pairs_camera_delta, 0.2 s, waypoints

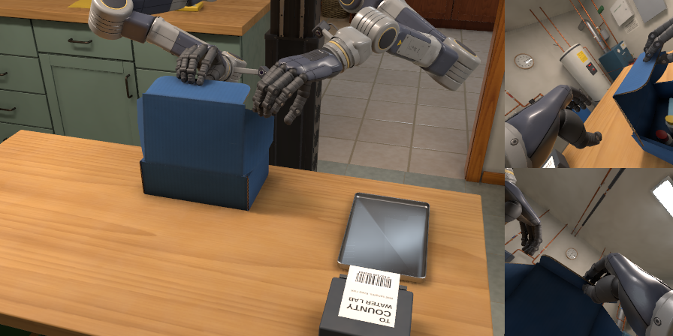R -107 -168 1120, -27 70 -66, -9 -70 -71, 0, tips 15 43 123, 22 56 125, 4 58 124, -13 57 121, -28 55 109. L 41 -101 1009, -43 87 23, 74 20 64, 58, tips 15 -10 124, 21 -83 125, 4 -83 125, -13 -84 122, -27 -86 109. Base. Camera 644, -1 -87 -50

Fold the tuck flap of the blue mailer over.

R: position x=-1 y=+16 z=+5 rotation rx=-5.3 ry=-0.5 rz=+1.9 thumb thumb_x=+2 thumb_y=+10 thumb_z=-4 index index_x=-1 index_y=-9 index_z=-3 middle middle_x=+0 middle_y=-1 middle_z=-1 ring ring_x=+0 ring_y=-1 ring_z=+0 little little_x=+0 little_y=-1 little_z=-1 | L: position x=+0 y=+0 z=+0 rotation rx=+0.1 ry=+0.0 rz=+0.0 grip=+1 thumb thumb_x=+1 thumb_y=-1 thumb_z=+0 index index_x=+0 index_y=+0 index_z=+0 middle middle_x=+0 middle_y=+0 middle_z=+0 ring ring_x=+0 ring_y=+0 ring_z=+0 little little_x=+0 little_y=+0 little_z=+0 | base forward=+0 left=+0 turn_left=+0.0
